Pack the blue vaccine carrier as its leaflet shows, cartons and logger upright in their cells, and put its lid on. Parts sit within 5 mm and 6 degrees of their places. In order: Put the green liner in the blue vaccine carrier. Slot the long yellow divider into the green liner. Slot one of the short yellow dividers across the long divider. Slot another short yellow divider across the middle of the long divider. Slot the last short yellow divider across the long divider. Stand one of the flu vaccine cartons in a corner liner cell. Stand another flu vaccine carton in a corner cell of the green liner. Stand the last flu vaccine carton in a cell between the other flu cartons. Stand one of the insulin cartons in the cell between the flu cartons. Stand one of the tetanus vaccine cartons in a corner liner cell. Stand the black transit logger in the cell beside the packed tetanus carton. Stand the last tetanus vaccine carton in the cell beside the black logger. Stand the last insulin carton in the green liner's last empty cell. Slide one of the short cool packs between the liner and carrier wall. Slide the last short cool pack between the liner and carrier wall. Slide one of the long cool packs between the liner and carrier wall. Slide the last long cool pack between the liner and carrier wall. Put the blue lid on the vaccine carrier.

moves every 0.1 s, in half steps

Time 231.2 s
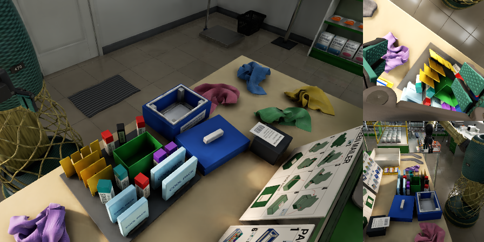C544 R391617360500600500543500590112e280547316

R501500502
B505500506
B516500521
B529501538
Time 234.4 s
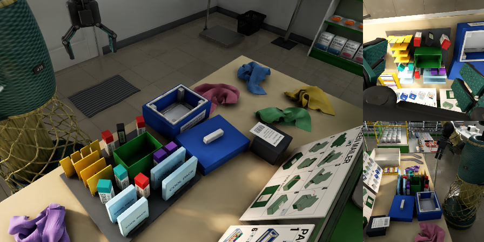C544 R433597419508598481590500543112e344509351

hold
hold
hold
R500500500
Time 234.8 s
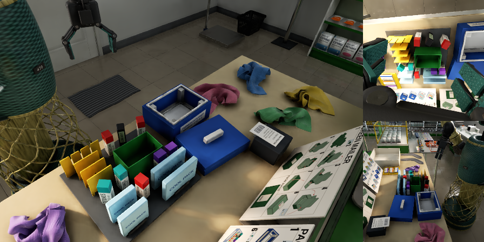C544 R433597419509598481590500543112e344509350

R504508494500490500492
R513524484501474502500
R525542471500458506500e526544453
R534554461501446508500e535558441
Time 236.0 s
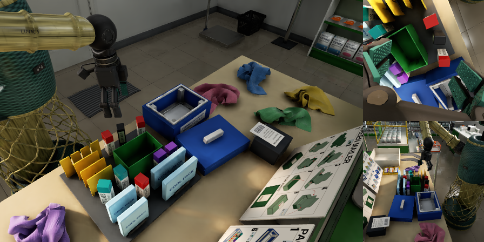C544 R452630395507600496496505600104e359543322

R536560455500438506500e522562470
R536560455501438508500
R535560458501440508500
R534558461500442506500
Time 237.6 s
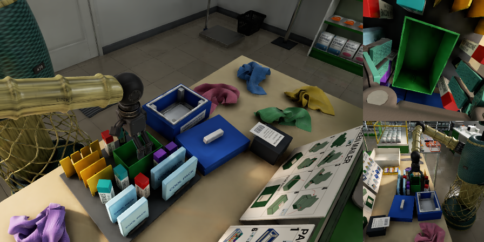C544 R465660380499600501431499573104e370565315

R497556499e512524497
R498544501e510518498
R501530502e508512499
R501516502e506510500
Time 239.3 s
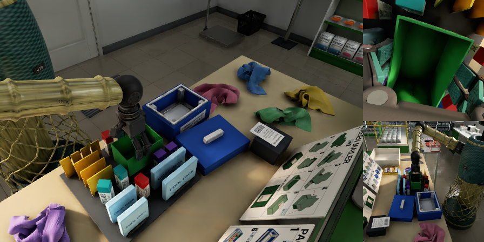C544 R465657380500600501431499573094e369565314

R501402504498500501500e481466506
R510410520
R519430538498496501500
R529464555500492500500
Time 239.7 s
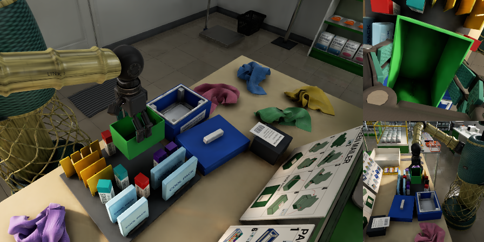C544 R466638383500600500430500572094e369557318

R533492562500492500500e551490536
R529506551e546500529
R518506534500496500500
R507500517
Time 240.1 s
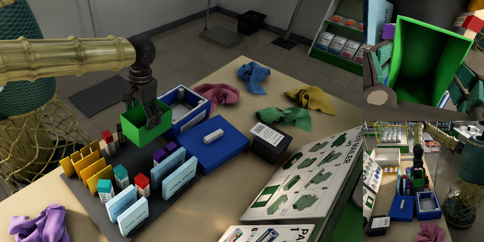C544 R472638394499600500427499569094e378556325

hold
hold
hold
R511500523
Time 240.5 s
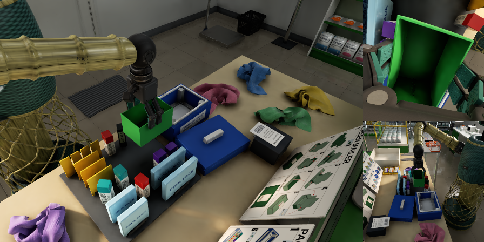C544 R473638395499600500427499568094e378556325

R526498548
R537498571499500498500e553492546
R544498584e561496555
R546500589e564496563
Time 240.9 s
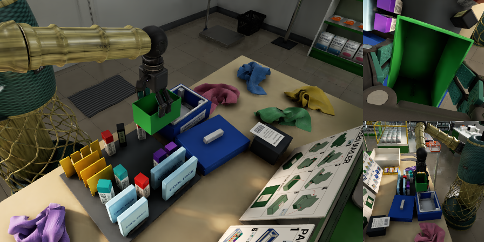C544 R481638410500600500427500568094e389554334

R546500589e563496567
R546498589e562498568
R544498590e558500569
R546498587e556502570
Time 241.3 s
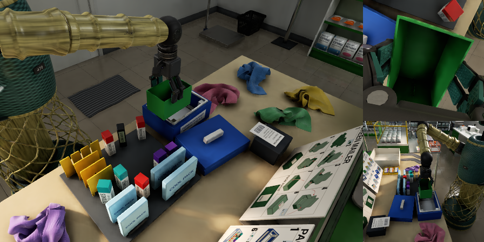C544 R491638429500600500427500568094e403554350

R544502584e552504570
R536512568e542508556
R524526549e533514539
R513534527e523518519
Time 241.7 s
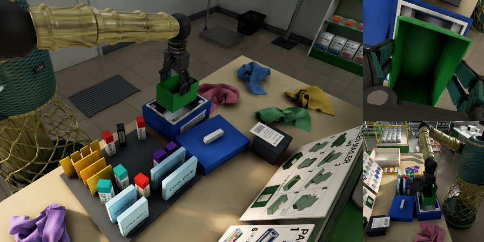C544 R498641442500600500427500568094e412556362

R504542511
R501544502502500499500
R500542500504500500500
R500552500507500501500
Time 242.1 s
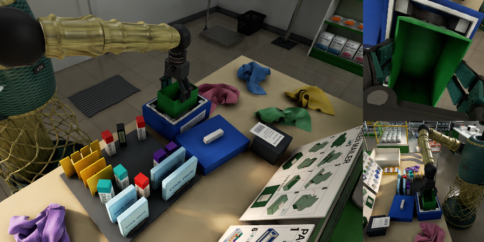C544 R499651443500600502427498568094e415560363

R499560498507500501500e511542485
R501554497507500501500
R499540498
R500524500
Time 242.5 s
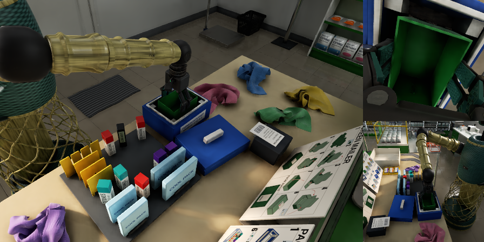C544 R499662443498600506427495568094e417567361

R498514501502500499500
R500504496
R499502492
R500504494499498498500
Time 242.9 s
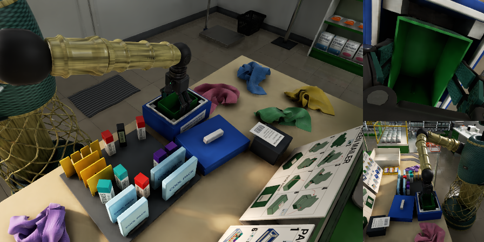C544 R499663442498600507427494568094e417568360

R500504494495498498500
R499508496492500497500
R498512501490500496500
R498514505490500497500
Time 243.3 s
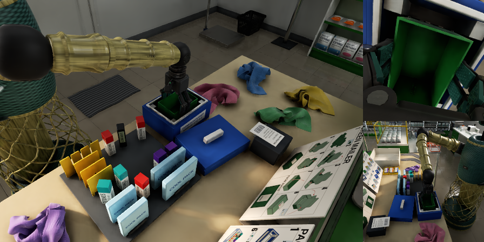C544 R499664442499600503427497568094e418567361

R497516508492500497500
hold
hold
R499510503
hold
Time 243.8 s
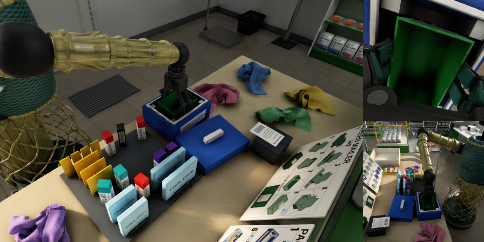C544 R499665443500600502427499568095e418566363

R499506503
R499496503e503502503
R499484503e501496502
R501476502498500501500e497490503
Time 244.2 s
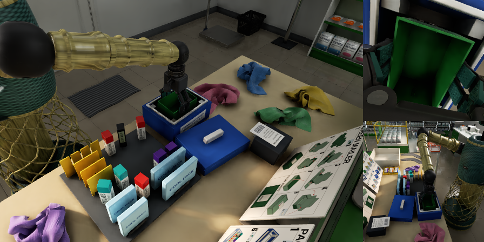C544 R499664443500600501427500568095e418566363

R500474500
hold
R500494500
hold
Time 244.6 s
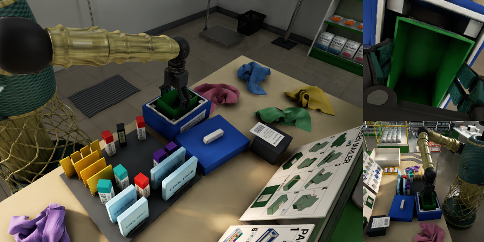C544 R499660443500600500427500568095e417564363

hold
R500500500495500493500
R502504499493500488500
R502508499501500491500
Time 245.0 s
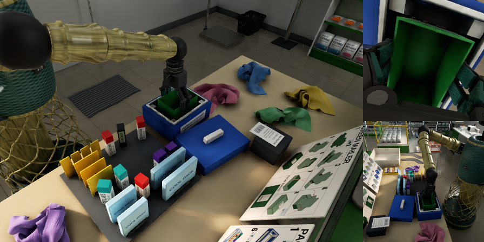C544 R499661443505600497427506568095e417562364

R502510499510500498500
R502510495
R500510496
R499504498
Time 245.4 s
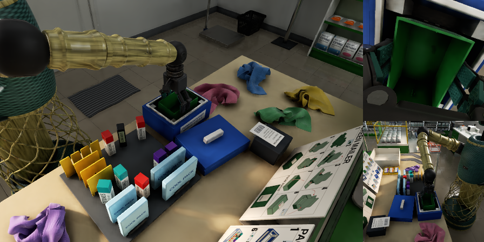C544 R499664442505600502427503569095e417564362

R499500496500500500500
R499500492
R500502494498500501500
R500504500496500500500e504502505
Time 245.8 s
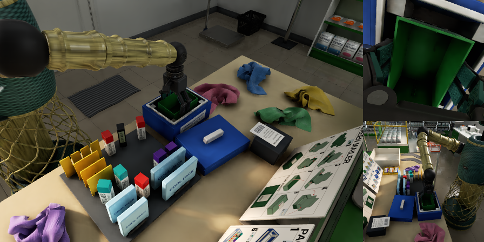C544 R499664441505600501427503568095e416565361

R499506503492500497500e507498512
R499508507492500497500
R499508507493500499500
R500506506
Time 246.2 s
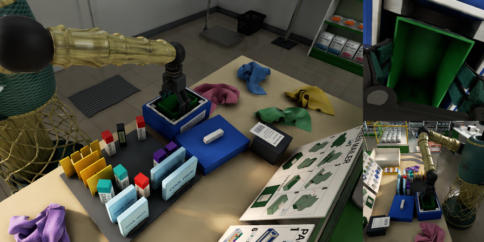C544 R499666442506600496427507568095e418564364

hold
hold
hold
R498502501500500500510
R498502501500500500505
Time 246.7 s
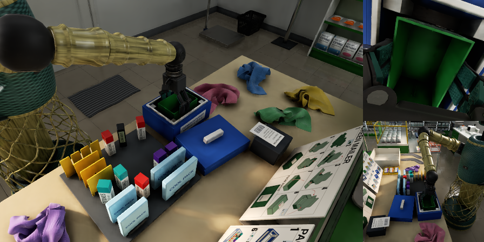C544 R499666443506600496427507568100e418564365

hold
hold
R500488500
R500466500
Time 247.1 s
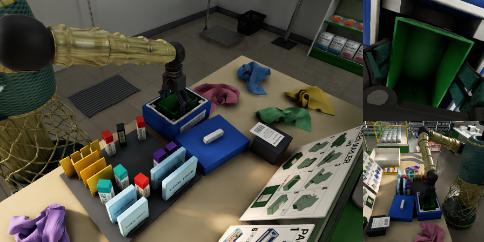C544 R499665443506600496427507568100e418563365

R494444496e481474490
R482428488e472468479
R464440469
R439470449501500502500
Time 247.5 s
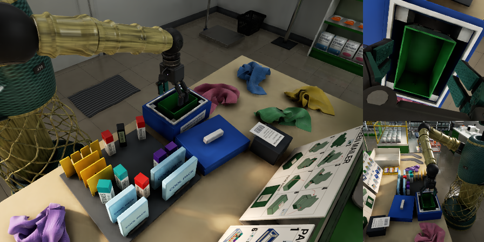C544 R496653441507600496427508568100e412556360

R423494436501502504460e441484427
R419500431501502504460e436492420
R418502429501500504460e433494423
R417502432501500504460e430494427
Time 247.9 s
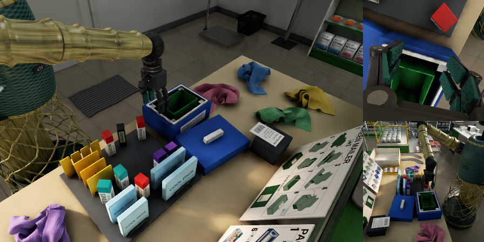C544 R478652425505600497427506569064e398553344

R417502432501500504460e428498428
R419502431501502504470e425500431
R419502431e421504432
R419502431e419508433
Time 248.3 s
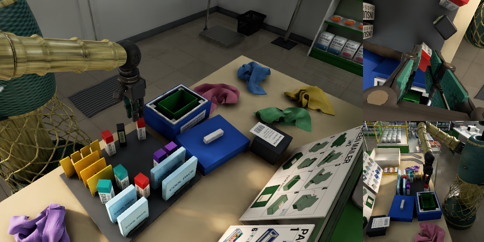C544 R460652410504600498428504569018e381553329

R419500431500500504500e416510435
R419502431e413516438
R419502431501500504500e407520440
R417502432e402524442
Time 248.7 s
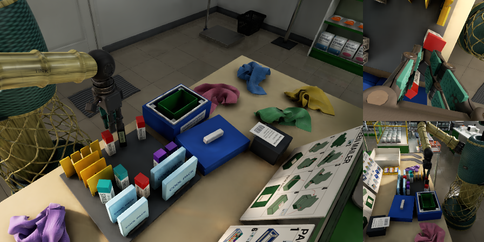C544 R443652396503600499428503569018e362557315

R417500432500502504500e400530443
R419502431500502504500e397538446
R422502434e395542452
R425502437e397546457
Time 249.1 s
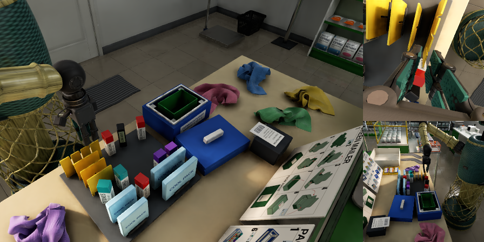C544 R425653381502600500428501570018e339565303

R436500448500500504500e414544468
R453502463
R474502478
R490500491
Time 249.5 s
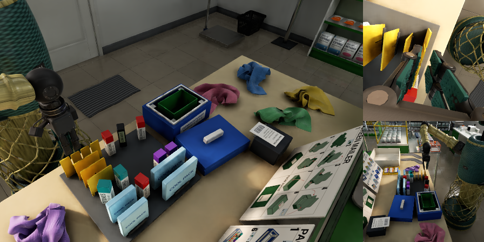C544 R415653373501600501428500570018e324573297

R497500499
hold
hold
hold
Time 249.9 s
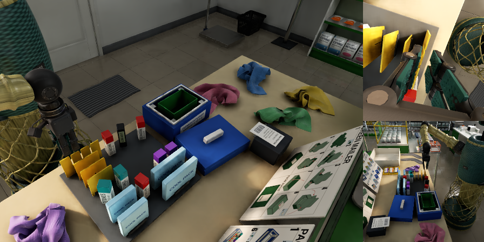C544 R414653372500600500428500570018e323573297

R501514502
R501530502500502500500
R501540502
R501544502
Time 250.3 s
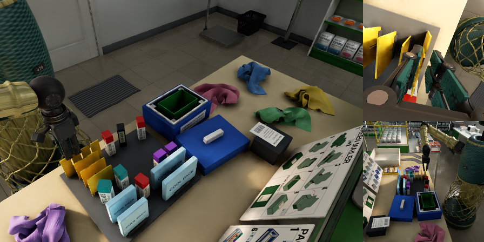C544 R415660372500600500429500570018e325574297

R501538502
R500526500e505514496
R498516501
R498510501
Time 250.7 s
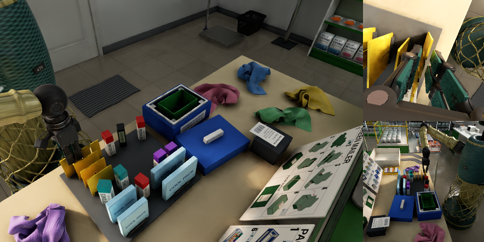C544 R414665372500600500429500570018e327576297

R501504502
hold
hold
R500500500500500500482
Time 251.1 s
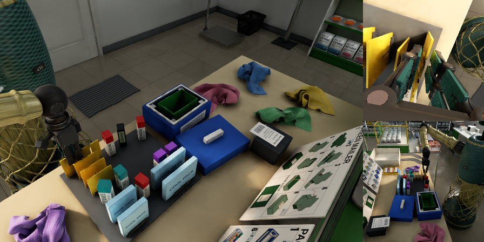C544 R415665372500600500429500570018e327576297

hold
hold
hold
R499496503
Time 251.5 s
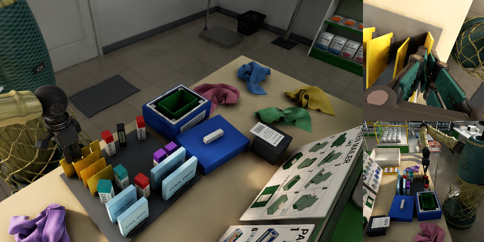C544 R415666372500600500429500570002e327576297

R499482503
R501462502
R501438502
R500416500e480482504
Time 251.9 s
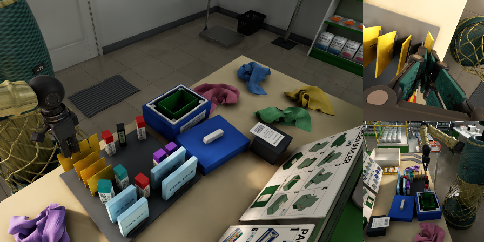C544 R415656372500600500429500570002e325573297

R500404500e478478504
R503400503e487470510
R519412516
R539430532
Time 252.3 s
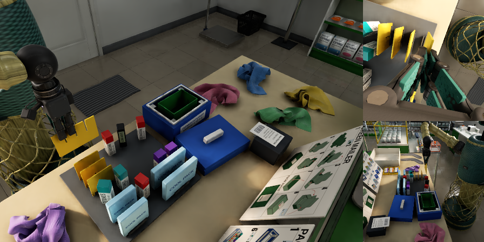C544 R417636374500600501429500570002e322567299

R561460551
R575488563e597442543
R579502570e605454547
R579504570e602462550
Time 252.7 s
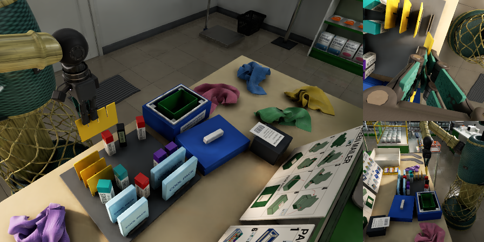C544 R433633387499600500429499570002e342554309

R579502570501498497500e596466552
R581502569e595472555
R581502569e591478556
R581504569e590482559
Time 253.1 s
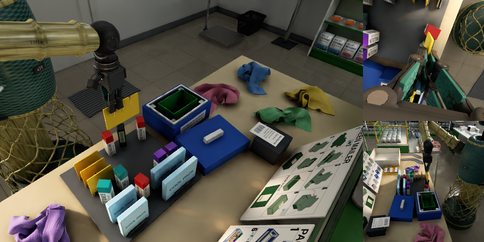C544 R450633402499600500428500570002e363547321

R579502568e586486560
R579502570e583492562
R581504569e582498564
R581502567e578500566
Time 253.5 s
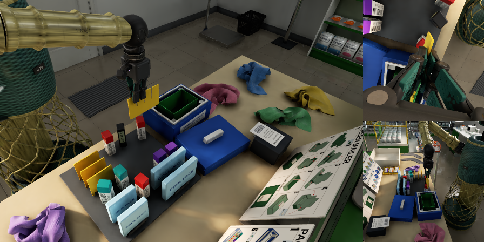C544 R467634417499600500428499570002e382545335

R581502567e576502567
R581502567501498497500e573506570
R581504569e571510571
R579504568e567514570
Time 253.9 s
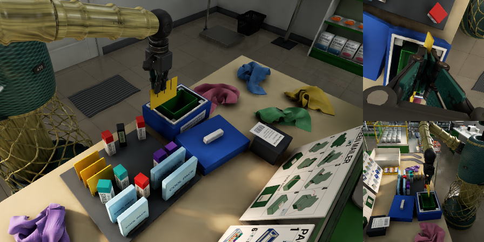C544 R485634431499600500428499569002e398546350

R572506562e561516566
R561510551e551518557
R542514535e535516538
R523516519
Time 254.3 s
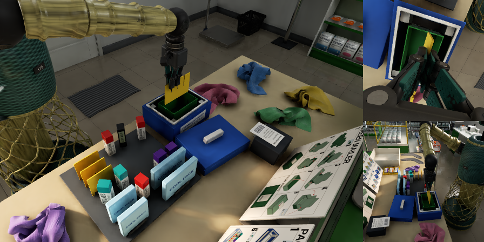C544 R496636441499600500428499569002e409550362

R509510505
hold
R500500500
hold
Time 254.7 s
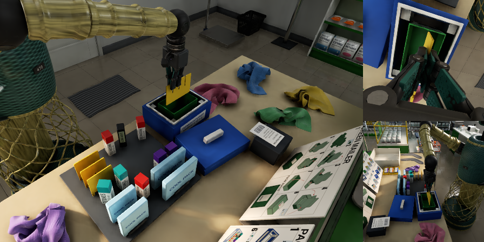C544 R497637441500600501428500569002e410551363

hold
hold
R499506496505498496500
R497512493508498493500
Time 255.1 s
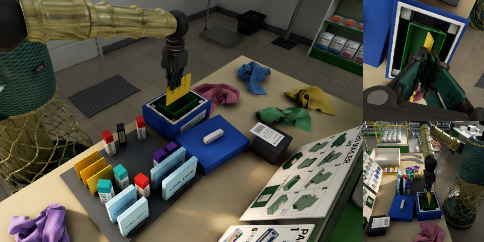C544 R497638441502600503427500569002e410551362

R497514493507498495500
R497512499
R498510501
R495510498
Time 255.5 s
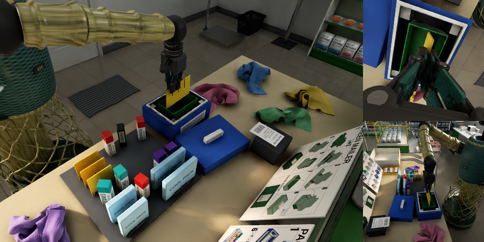C544 R496641440503600504427499568002e409552359

R496510495
R501512497501500502500
R508518499504500511500
R514524499508500520500
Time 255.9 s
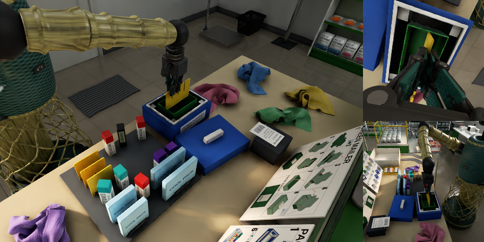C544 R497644439498600507427494568002e410555359

R517524495511500522500e531552503
R515520494509500518500e523546499
R507512497506500509500e514528499
R503506501
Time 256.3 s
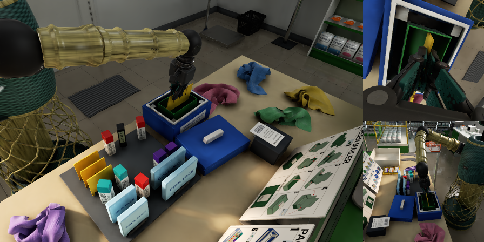C544 R499648438487598513428482567002e415564359

R502504499500500500500
hold
R504504499497500499500
R500504500495500498500
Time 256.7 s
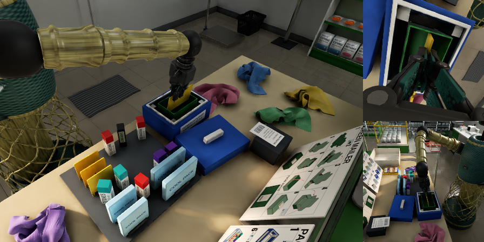C544 R500648438488599512428483567002e415564359

R496504506490500491500
R489502511488500486500
R486500512485500484500
R486498512488500486500
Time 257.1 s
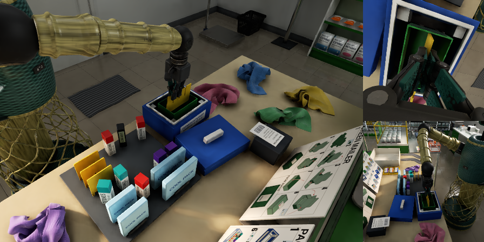C544 R498649440496600504427494568002e414558362

R490500508493500492500
R497500503
R500500500500500500500
hold
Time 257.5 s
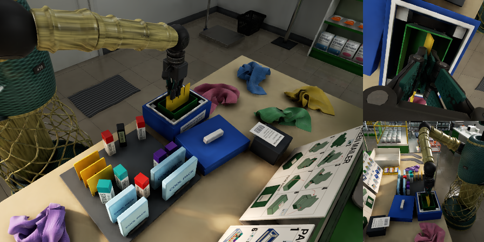C544 R497649441500600501427499568002e413555363

R500502500
R501518502
R501538502e511520500
R500550500e512526497
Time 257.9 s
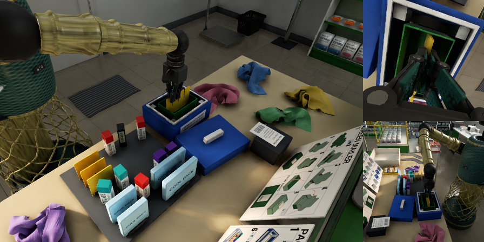C544 R497655441500600501427499568002e414557363

R500548500e513524499
R498534501e509516501
R498522501
hold
